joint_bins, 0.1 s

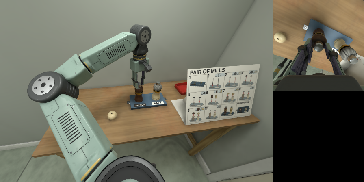R joints -42 109 68 102 66 107 91, 663 -97 1019, 0 0 -100, 39 -92 0, 34. Torso joints 602. Base. Head -9 41. Camera 239 -13 1339, 74 -12 -66, -16 -99 0

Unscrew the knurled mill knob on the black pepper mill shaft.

127 129 130 129 127 126 172 73 129 128 128 128 128 128
